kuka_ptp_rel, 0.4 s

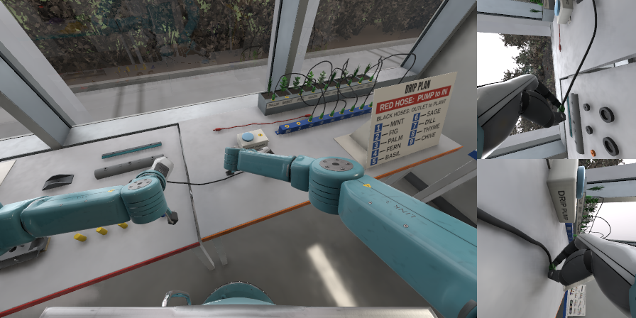R joints 70 -4 -97 49 20 -100 67, 560 -146 12, -16 -69 -70, 95 -31 9, 0, tips 12 37 124, 15 60 126, 7 44 67. L joints 54 49 -78 134 -4 -104 39, 447 263 117, 28 66 -70, -95 31 -9, 2, tips 12 -34 124, 16 -58 126, 6 -45 65. Torso joints 303. Base. Head 0 50. Camera 146 0 554, 64 0 -76, 0 -100 0

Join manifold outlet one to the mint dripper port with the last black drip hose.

R: PTP_REL {A1 2.82, A2 5.20, A3 4.38, A4 12.84, A5 0.99, A6 -4.28, A7 3.08}
R: SET_thumb({thumb_x -1.7, thumb_y -8.5, thumb_z 2.8})
R: SET_index({index_x -1.5, index_y 9.0, index_z 3.7})
R: SET_middle({middle_x 0.1, middle_y 0.1, middle_z -2.9})
L: PTP_REL {A1 3.92, A2 -7.70, A3 6.59, A4 -13.16, A5 6.96, A6 6.27, A7 -0.08}
L: GRIP(0.0)
L: SET_thumb({thumb_x -0.4, thumb_y -1.8, thumb_z -0.2})
L: SET_index({index_x 0.2, index_y 1.1, index_z -0.1})
